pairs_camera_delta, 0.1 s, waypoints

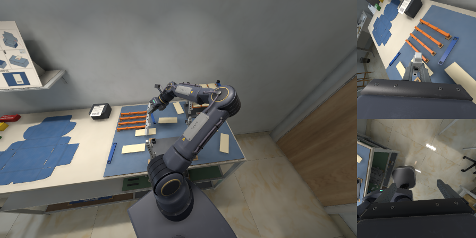R 512 263 206, 0 66 75, 61 60 -53, 110. L -181 -49 765, -70 50 50, 53 -10 84, 17. Base. Head 53 49. Camera 725, 0 -66 -75

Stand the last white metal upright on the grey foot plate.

R: position x=+0 y=+0 z=+0 rotation rx=+0.1 ry=+0.0 rz=+0.0 | L: position x=+7 y=+11 z=-27 rotation rx=+10.8 ry=-9.0 rz=-8.7 grip=-17 | base forward=+0 left=+0 turn_left=+0.0 | head pan=-0.2 tilt=+0.0
